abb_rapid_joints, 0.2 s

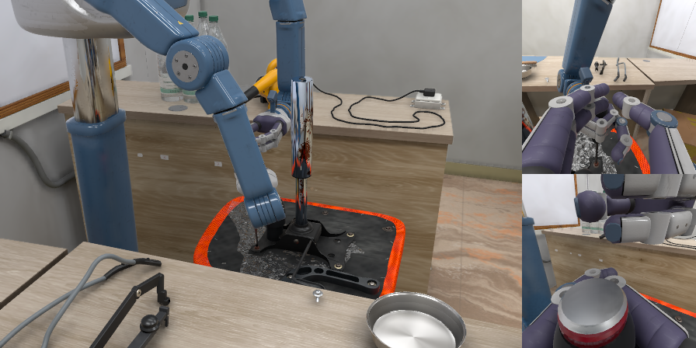R joints 63 6 40 59 -102 -78, 399 -81 832, -46 89 -3, 88 46 9, 0, tips 0 2 137, 12 -32 63, -12 -32 62. L joints 87 -16 84 99 -81 -88, 413 -111 903, -12 -99 -13, -99 12 0, 4, tips 0 13 144, 12 -8 146, -12 -7 146. Torso joints 839. Camera 831 -1193 1364, -31 85 -42, 94 34 -2
T_ROB_R: MoveAbsJ [63.1,6.4,40.3,59.2,-102.3,-78.2], vmax, fine, tool0;
T_ROB_R: g_MoveTo 0.0;
T_ROB_R: Set_thumb [0.0,1.9,137.4];
T_ROB_R: Set_index [11.5,-32.2,63.1];
T_ROB_R: Set_middle [-11.5,-32.0,62.2];
T_ROB_L: MoveAbsJ [87.1,-15.9,83.8,98.8,-81.3,-87.9], vmax, fine, tool0;
T_ROB_L: g_MoveTo 3.7;
T_ROB_L: Set_thumb [0.0,13.3,144.0];
T_ROB_L: Set_index [11.5,-7.7,146.3];
T_ROB_L: Set_middle [-11.5,-7.3,146.2];
Set_torso [839.2];

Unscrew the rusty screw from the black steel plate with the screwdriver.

T_ROB_R: MoveAbsJ [63.0,6.4,40.3,59.1,-102.0,-78.3], vmax, fine, tool0;
T_ROB_R: Set_thumb [0.0,8.6,133.9];
T_ROB_R: Set_index [11.5,12.6,21.9];
T_ROB_R: Set_middle [-11.5,16.5,24.7];
T_ROB_L: MoveAbsJ [87.2,-11.9,88.8,100.0,-82.2,-92.5], vmax, fine, tool0;
T_ROB_L: g_MoveTo 19.9;
T_ROB_L: Set_thumb [0.0,22.8,145.0];
T_ROB_L: Set_index [11.5,-20.4,146.8];
T_ROB_L: Set_middle [-11.5,-20.0,146.7];
